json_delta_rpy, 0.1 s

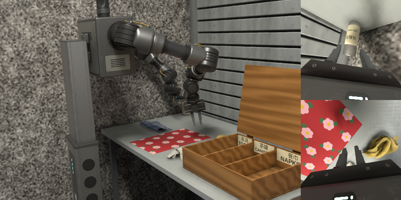R 498 -110 110, 18 2 -98, 87 -47 15, 24. L 682 383 127, 66 49 -57, -60 80 0, 57. Base. Camera -468 -1693 639, 39 90 -21, 91 -41 -6

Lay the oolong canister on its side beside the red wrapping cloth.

{"left": {"position": {"x": 3.0, "y": 2.4, "z": -2.5}, "grip": 0.77}}
